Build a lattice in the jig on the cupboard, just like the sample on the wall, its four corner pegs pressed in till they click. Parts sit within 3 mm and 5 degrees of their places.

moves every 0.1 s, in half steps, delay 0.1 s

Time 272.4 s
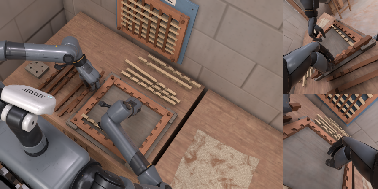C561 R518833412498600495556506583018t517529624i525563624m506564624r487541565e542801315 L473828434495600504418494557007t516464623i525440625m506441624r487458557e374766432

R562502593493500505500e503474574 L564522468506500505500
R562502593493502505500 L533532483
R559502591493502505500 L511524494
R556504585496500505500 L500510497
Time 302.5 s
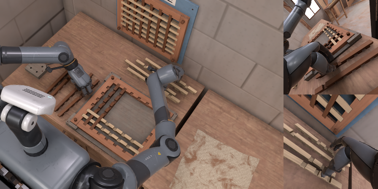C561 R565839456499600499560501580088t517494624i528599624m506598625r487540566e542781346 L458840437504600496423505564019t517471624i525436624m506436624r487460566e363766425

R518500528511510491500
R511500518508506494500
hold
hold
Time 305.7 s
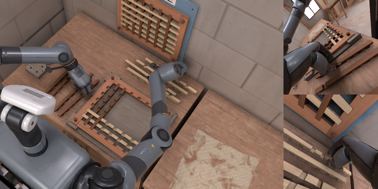C561 R570842463503600505562494578018t516529624i525563624m506564624r487540567e536780353 L458840437504600496423505564019t517471624i525436624m506436624r487460566e363766425

R500512500
R500508500
hold
hold
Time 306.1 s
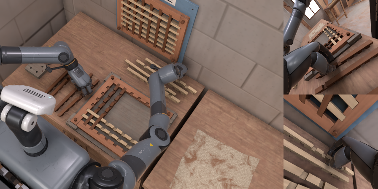C561 R570844463503600505563494578018t516529624i525563624m506564624r487540567e535780354 L458840437504600496423505564019t517471624i525436624m506436624r487460566e363766425

hold
Rt500507499i500496500m500495500
hold
Rt500506500i500496500m500495500
Rt501500500i500501500m500499500
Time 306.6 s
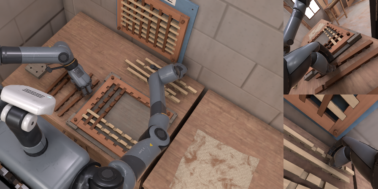C561 R570844463503600505562494578011t516533624i525561625m506561625r487540567e535780354 L458840437504600496423505564019t517471624i525436624m506436624r487460566e363766425

Rt502514495i499494498m500493497r500500499
Rt504528488i499486495m500487493r500500497
R500502500t505537481i498481492m500482490
Rr500500497
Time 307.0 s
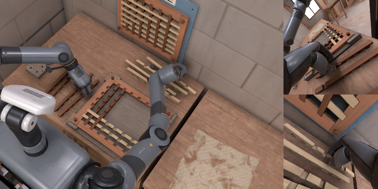C561 R570844463503600505563494578008t517535623i525560624m506560624r487540565e535781354 L458840437504600496423505564019t517471624i525436624m506436624r487460566e363766425

Ri498480492m500482491r500500497
Rr500500497
Rr500500497
hold
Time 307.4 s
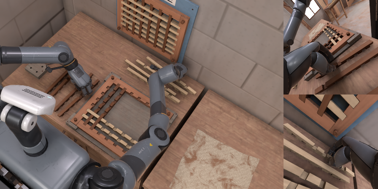C561 R570844463503600505563494578007t516536623i525560625m506560624r487540561e535780354 L458840437504600496423505564019t517471624i525436624m506436624r487460566e363766425

R500494500r500501497
R501482498
R500464497
R498446496m500481490r500501498
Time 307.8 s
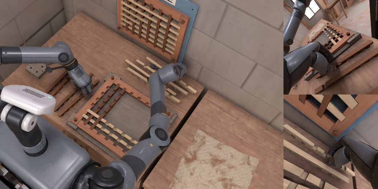C561 R570842463503600505563494578007t516536623i525560625m506560624r487541558e537780353 L458840437504600496423505564019t517471624i525436624m506436624r487460566e363766425

R485442484498498499500
R462448459497498500500e550500448
R441464436495498503500
R433484424
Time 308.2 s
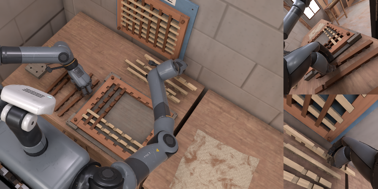C561 R565831457504600504562494578007t516536623i525560625m506560624r487542556e546780343 L458840438504600496423505564019t517471624i525436624m506436624r487460566e363766425

R429496423495498503500
R429502423493498505500
R428502424493498505500e516518448
R428502424493498505500e513516451
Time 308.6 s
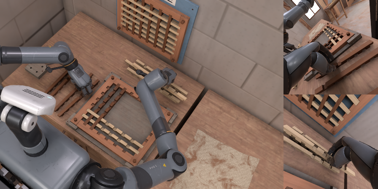C561 R550829441502600501561498579007t516536623i525560625m506560624r487542556e550786329 L458840437504600496424505564019t517471624i525436624m506436624r487460566e363766425

R428502422493498505500e508516454
R428500422493498502500e504516456
R428500422493498502500e500516460
R428502424493500505500e499516462 L500500500
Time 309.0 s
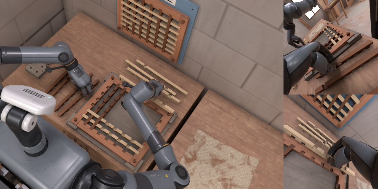C561 R534829424500600498560502580007t516536623i525560625m506560624r487542556e552789319 L458840437504600496423505564019t517471624i525436624m506436624r487460566e363766425

R428504424493500505500
R429502423495498503500
R429502423493498502500
R428504424493498502500e491516474
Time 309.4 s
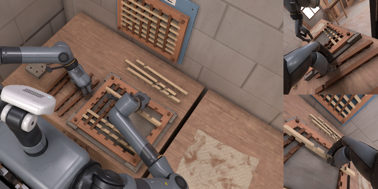C561 R519830408498600494559506581007t516536623i525560625m506560624r487542556e550793311 L458840438504600496423505564019t517471624i525436624m506436624r487460566e363766425

R440510438495498503500e491514479
R462520459e492512482
R479520479
R491512492
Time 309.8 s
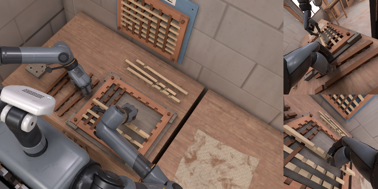C561 R508832396497600491558509581007t516536623i525560625m506560624r487542556e548796307 L458840437504600496424505564019t517471624i525436624m506436624r487460566e363766425

R498504499499500502500
hold
hold
R498510499502496501500 L500506500
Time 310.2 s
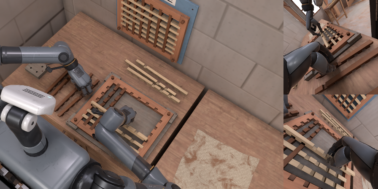C561 R508833396497600491558509581007t516536623i525560625m506560624r487542556e548796307 L458840437504600496423505564019t517471624i525436624m506436624r487460566e363766425

R498520499505494504500 L500514500
R501520496503496503500 L498520499
R504510495 L498520499
R503506497 L500516500
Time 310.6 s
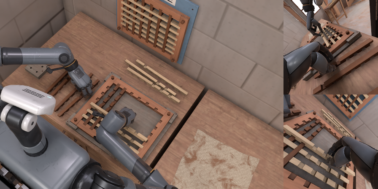C561 R508837396495600493555509583007t516536623i525560625m506560624r487542556e549796304 L458843437504600496424505564019t517471624i525436624m506436624r487460566e363768425

R500508500 L500512500e503500503
R500510500 L500508500
R499510502 L502504501
R500510500502500501500
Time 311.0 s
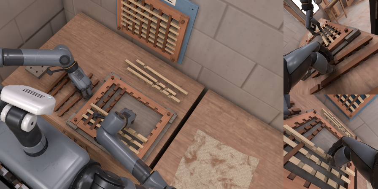C561 R508838396496600493555508583007t516536623i525560625m506560624r487542556e548796304 L458845438504600496423505564019t517471624i525436624m506436624r487460566e364768425

R500510500503500503500
R503506503
R503504505
R505504507
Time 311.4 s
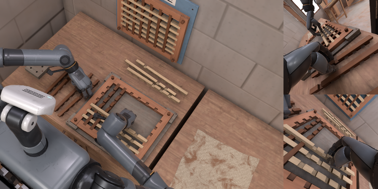C561 R508840396494600494555508583007t516536623i525560625m506560624r487542556e548797303 L458845437504600497424505564019t517471624i525436624m506436624r487460566e364768425

R508504507t506534483i498480491r500501500
R508504507
R506502505
R502502507503500500500
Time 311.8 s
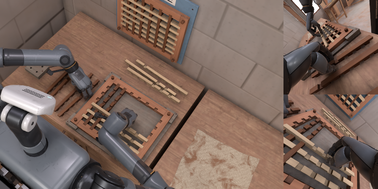C561 R509840397494600494555508583007t516535623i525559624m506559624r486543556e548796303 L458845437504600497424505564019t517471624i525436624m506436624r487460566e364768425

R499502507504500498500
R497502503511500494500
R497502497516500487500
R495502493519500487500e499500480
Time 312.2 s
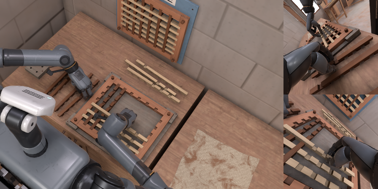C561 R509841397497600499556502583007t516535623i525559624m506558624r486543556e547797301 L458845437504600497424505564019t517471624i525436624m506436624r487460566e364768425

R494502492518500489500e499500480
R497502495510500495500e499500489
R500502497499500502500
R501500498
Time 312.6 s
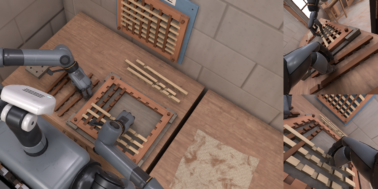C561 R508841397504600508555491583007t516535623i525559624m506559624r486543556e547797299 L458846438504600496424505564019t517471624i525436624m506436624r487460566e364768425

hold
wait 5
L500498497
hold
hold
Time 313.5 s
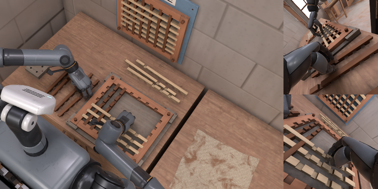C561 R508841397503600507555493583007t516535623i525559624m506559624r486543556e547797299 L458845437504600496423505564019t517471624i525436624m506436624r487460566e364768425

hold
R500500500499500502500t502519493i499490497m500491496 Lt500495500i500504500m500504500
R502502501497500503500t500501500i500499500m500499500
R502504501t500499500i500501500m500501500 Lt500495500i500504500m500504500
R500504500t500499500i500501500m500501500 Li500505500m500504500
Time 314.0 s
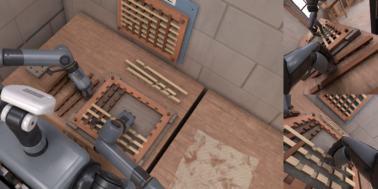C561 R508842397502600506555494583010t516533624i525560625m506559625r486543556e548797299 L458845437504600497423505564012t517468624i525439625m506439624r487460566e364768425

Rt500499499i500502499m500502499 Lt501493498i500503499m500503499
Rt500498500i500503500m500502500 Lt503478492i499509497m500509496r500500498
R498498499t500497500i500503500m500503500 L500490500t505465483i499515493m500515492r500500497
R500492500t500497500i500502500m500502500 L500476500t505463481i499518492m500517491
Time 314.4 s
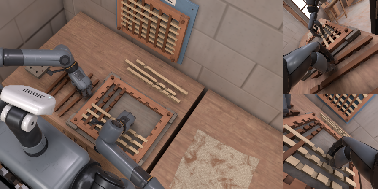C561 R508842397501600506555494583014t516531623i525563624m506562624r486543556e547797299 L458845437504600496424505564009t517465623i525440625m506440624r487460565e364768425

R502478501i500499500m500501500 L501454498t505464481i498520491r500500497
R508464509499500502500t500498500r500500501 L510440495m500518491r500500497
R530460536496500505500i500499500r500499505 L537442482503498503500
R550468564492502503500t501500500i500501500e518478550 L567456468506496505500t506465482r500500497
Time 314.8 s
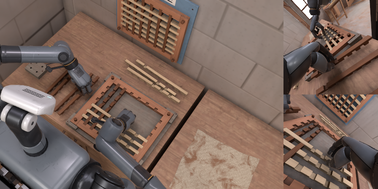C561 R509837398500600505555495583018t516529623i525563624m506563624r486543557e549796302 L460835436504600497423505564007t516464623i525440624m506440624r487460562e364764426

R563480583490502505500m500501500r500499505e516476564 L586478458505494507500
R569492591490502505500r500499505e509480566 L595492458505494507500
R571498593490502505500t500501500r500499505e503480566 L595498455508494507500r500499498
R569498591490502505500e498478570 L593498453508494507500
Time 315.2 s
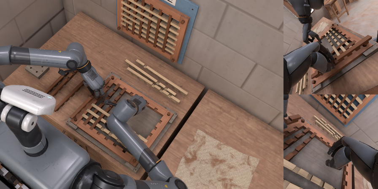C561 R523833416497600498557504582019t517529623i525564624m506564624r487541564e551791316 L478831428498600501421498561007t516464623i525440624m506440624r487460559e377771432

R568498590492502503500r500499502e495476573 L593500453508494507500
R568500590492504503500e491474574 L588502457509494505500r500499499
R569502591493504505500e485472579 L564512468506496502500
R566506586493502505500 L538518480503498503500
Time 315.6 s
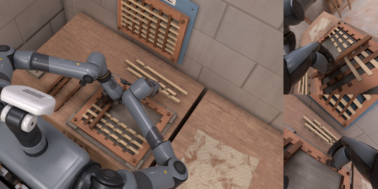C561 R538833435493599490558512580018t517529623i525564624m506564624r487540567e549785333 L497831419493600507418490557007t516464623i525440624m506440624r487458557e395778434

R547516562495502503500 L515514492502498501500
R527524536497502500500
R512520513
hold
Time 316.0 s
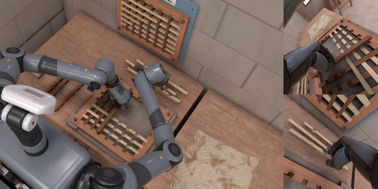C561 R546836447490598486559517579018t517529623i525564624m506564624r487540567e545782342 L501834417492599508418489556007t516464623i525440624m506440624r487458557e398779434

R501502498
hold
R500502500 L500502500
R498508499 L499512502500502497500
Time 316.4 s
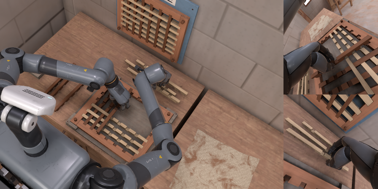C561 R547837447490599487559516579018t517529623i525564624m506564624r487540567e545783342 L501834417492599508418489556007t516464623i525440624m506440624r487458557e397779434

R500514500 L497522500498504496500
R500520500 L499520502497504497500
R500520500500498500500 L502512504
R500514500 L502508504
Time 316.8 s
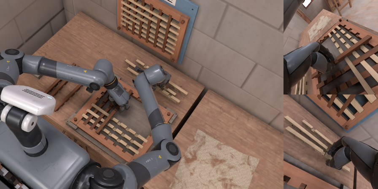C561 R547840447490599487559516579018t517529623i525564624m506564624r487540567e544784342 L500837418494600507419491558007t516464623i525440624m506440624r487458557e397780433

R500506500 L500506500
R497506495 L500508497
R494506489i500502501 L500510497
R492506488 L498510499
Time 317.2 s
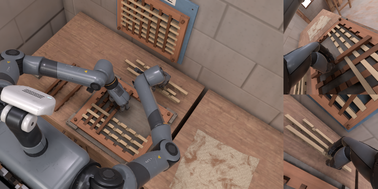C561 R546841446491599487558516580018t517529623i525563624m506564624r487540567e544784341 L501839418494600507419491558007t516464623i525440624m506440624r487458557e397781433

R492506488 L498510499497500503500
R495504490 L503506497
R498500493 L507506495
R500494497 L507506495
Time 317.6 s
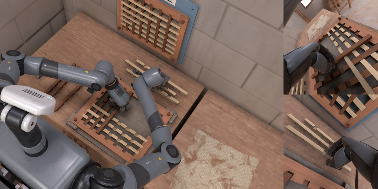C561 R545840445491599487558516580018t517529623i525565625m506564624r487540567e545785340 L501840417493600506419491558007t516464623i525440624m506440624r487458557e398782433

R501488498501500498500 L507506495t507465482m500519490r500499499
R505488504509502492500 L508504494
R506496505517504486500 L508504494
R506500508523504483500 L505504494500498497500
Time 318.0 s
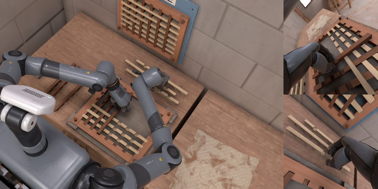C561 R546839445494599492560510580019t517529623i525565625m506564624r487540567e545786338 L502841417493600506419491558007t517465623i525441624m506441624r486457556e400782433

R506502508524504484500i500499499e503512479 L501504493497500495500
R505502504516502490500 L497504497492500488500
L494504500487500484500
L492504503486500483500
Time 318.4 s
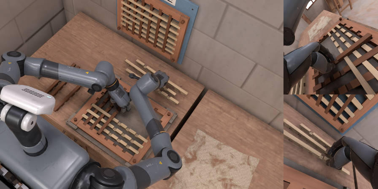C561 R547839447504600505562494579018t517529623i525564624m506564624r487540567e546788335 L502841417499600502418498558007t517465623i525442624m506442624r486457556e395783432

L492504503487500484500
hold
L500502500500500500500
L500502500502500504500
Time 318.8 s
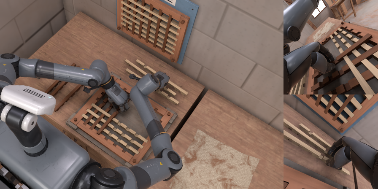C561 R547839447504600505562494579018t517529623i525564624m506564624r487540567e546788335 L501842417508600495419509558007t517465623i525441624m506441624r486457556e392784430

R499498502
hold
hold
R497508500498496499500t500502500m500498500 L500502500503500503500
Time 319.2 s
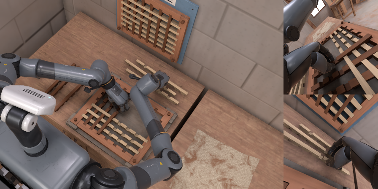C561 R547839447504600505562494579018t517529623i525564624m506564624r487540567e546787335 L501842417506600496419507558007t517465623i525441624m506441624r486457556e393784431

R497514500498494499500t500504499 L504502498505498504500
R500518500t501513496i500495499m500494498r500500498 L504502498503498505500
R503520500t500501500i500501500m500499500r500501500 L504502498505498504500
R503518500t501508498i500497499m500496498r500500499 L501502498500498497500
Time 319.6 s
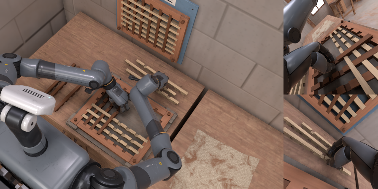C561 R547842447504600504559494580008t517537621i525562624m506560623r487540566e545788335 L502842417503600498418503557007t517465623i525441624m506441624r486457556e394783431

R500514500t499493502i500501501m500502501r500500501 L500502500494498489500
R498510499t500499500m500499500 L499502502494500489500
R500512500t501500500r500500498 L499502502
Rt501504499i500498499r500500497 L499502502500502497500
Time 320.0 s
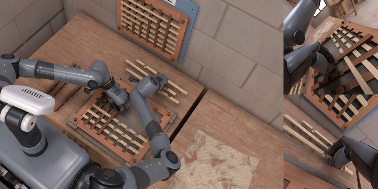C561 R547844447504600505559494580012t517534622i525563624m506561624r487540566e544789335 L502842417508600496418509557007t516465623i525441624m506441624r486457556e392784430

R501504498t501506499m500498500 L497502500
Rt501507498i500498499m500497499r500500497 L497502500498502499500
Rr500500497
Rt500506499 L500504500503502505500
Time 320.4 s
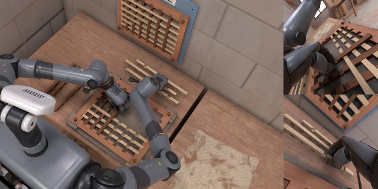C561 R547844447504600505559493580010t517535622i525562624m506561624r487540563e544789335 L501842417509599495419511558007t516465623i525441624m506441624r486457556e392784430

Rt500505499r500500497 L503504500506500508500
L501504498506498505500
Rt500504499i500499500m500497499r500501497 L500504497504498501500
Rt500502499m500498499
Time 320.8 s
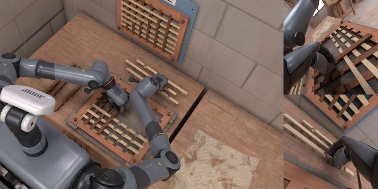C561 R547844447505600505559493580010t517535623i525562624m506561624r487540559e544789335 L502842417506600498419506558007t517465623i525441624m506441624r486457556e393784431

Rt500501500i500500501m500499500r500502499
Ri500501500r500501501
Rt500501500r500500503
Rt501500500r500499503 Lt506463481i499518493m500517490
Rt500499500m500500501r500499503 L503502497503498505500
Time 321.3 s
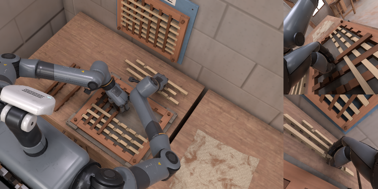C561 R547844447505600505559493580012t517534623i525563624m506561624r487541560e544789335 L502842417506600499419506558007t516465623i525441624m506441624r486457556e393784431

Rr500499503 L505500497505496507500
Rt500501500 L504500498501496498500
Rm500499499 L500500500495498490500
Ri500499500 L500502500495502490500
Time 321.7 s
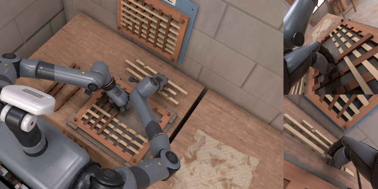C561 R547844447505600505559493580013t517533623i525563624m506561625r487540563e544789335 L502842417506600499417506556008t516465623i525442624m506441624r486457556e392784430

Rm500499500 L500502500
L500502500500502497500
L497502500500504497500
Rt500501500i500501500r500500501 L497502500498504499500
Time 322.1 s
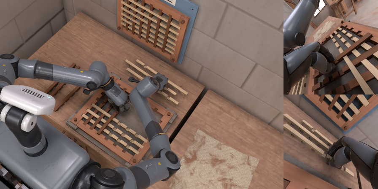C561 R547844447505600505559493580012t517533623i525562624m506561625r487540563e544789335 L501842417509600498419509558007t516465623i525441624m506441624r486457556e391784430

Rt500500499 L497502500
Rt500499500 L500502500503500503500
Rr500500501 L501502498508500507500
Rt500502500i500499500 L503504497506498505500
